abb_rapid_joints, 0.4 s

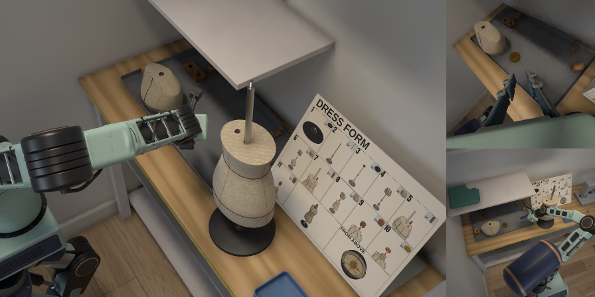R joints 79 48 72 124 -13 24 116, 501 -1 146, 38 53 -76, 82 -58 1, 28. Torso joints 312. Base. Camera 23 -837 1168, 38 54 -75, 83 -56 1
MoveAbsJ [78.6,47.8,71.5,123.5,-13.3,24.4,116.0], vmax, fine, tool0;
g_MoveTo 27.7;
Set_torso [312.3];
Set_base [0.0,0.0,0.0];

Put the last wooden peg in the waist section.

MoveAbsJ [61.4,53.5,63.8,116.4,-13.8,15.0,116.3], vmax, fine, tool0;
Set_base [0.0,-0.1,0.0];
